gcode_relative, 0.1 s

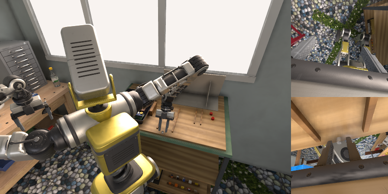R 45 -353 37, -27 43 -86, -85 -53 0, 32. L 290 230 278, 0 0 -100, 0 -100 0, 110. Base. Camera -480 136 768, 68 -48 -56, -60 -80 -5

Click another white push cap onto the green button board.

T1 G91 G1 X-0.2 Y0.6 Z-0.3
